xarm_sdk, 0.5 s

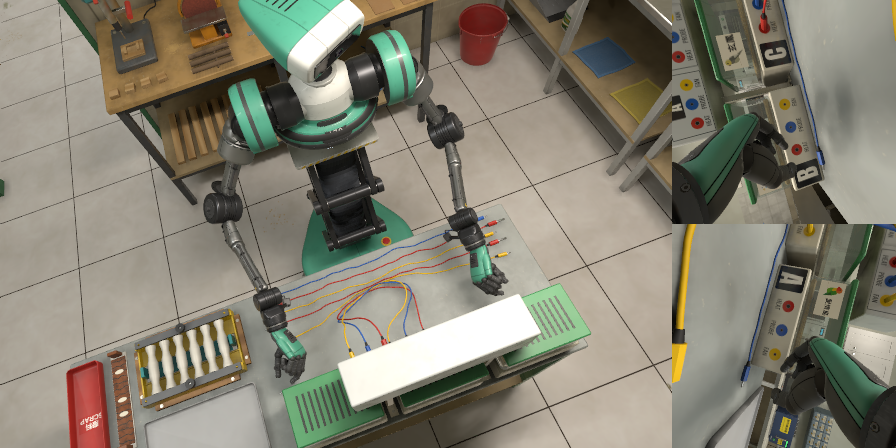R 640 -368 78, 64 -57 -51, 67 74 1, 16, tips 15 25 124, 15 68 125, 6 44 75, -10 40 66, -22 39 60. L 621 292 77, 61 61 -51, -72 70 -2, 12, tips 15 -28 124, 15 -66 125, 6 -44 74, -10 -40 66, -22 -40 59. Base. Camera 927 -149 1370, -46 4 -88, 33 94 -12
right.set_servo_cartesian([640.5, -367.7, 77.9, 179.0, 59.1, 137.2])
right.set_gripper_position(140)
right.move_thumb(14.6, 25.3, 124.1)
right.move_index(15.2, 68.5, 125.3)
right.move_middle(6.4, 43.7, 74.6)
right.move_ring(-9.8, 40.1, 65.7)
right.move_little(-21.5, 39.3, 59.8)
left.set_servo_cartesian([620.7, 291.7, 77.4, -178.0, 59.6, -132.4])
left.set_gripper_position(106)
left.move_thumb(14.9, -27.8, 124.3)
left.move_index(15.4, -65.7, 125.1)
left.move_middle(6.2, -43.9, 74.3)
left.move_ring(-9.6, -39.9, 65.9)
left.move_little(-21.7, -39.5, 59.3)
base.move(0.0, 0.0, 0.0)

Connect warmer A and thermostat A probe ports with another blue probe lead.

right.set_servo_cartesian([659.4, -382.1, 50.9, 178.9, 58.1, 131.6])
right.set_gripper_position(141)
right.move_thumb(14.7, 25.1, 124.1)
right.move_index(15.1, 68.6, 125.3)
right.move_ring(-9.8, 40.1, 65.8)
right.move_little(-21.4, 39.5, 59.8)
left.set_servo_cartesian([656.7, 329.2, 53.7, -178.4, 58.4, -125.3])
left.set_gripper_position(108)
left.move_thumb(15.1, -27.7, 124.3)
left.move_index(15.4, -66.3, 124.8)
left.move_middle(6.1, -43.7, 73.7)
left.move_ring(-9.6, -40.0, 65.4)
left.move_little(-21.6, -39.5, 59.3)
base.move(0.0, 0.1, 0.0)
